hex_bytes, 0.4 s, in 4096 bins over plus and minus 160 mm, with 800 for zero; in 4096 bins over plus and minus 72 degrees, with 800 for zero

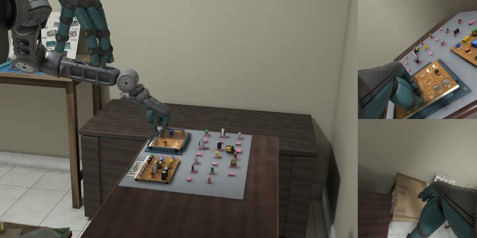R -159 175 814, 0 100 0, 78 0 -62, 96, tips 15 -12 123, 21 106 124, 4 106 125, -13 107 122. L -55 649 1651, 7 100 6, -99 6 14, 0, tips 16 -38 124, 16 -54 126, 7 -45 62, -10 -43 56. Base. Camera 682, 1 34 94, 100 -2 0

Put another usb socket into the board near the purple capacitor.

800800800800800800000800800800800800800800800800800800800800805827800800800FF07DE87B8277E8785836800800800800800800800800800
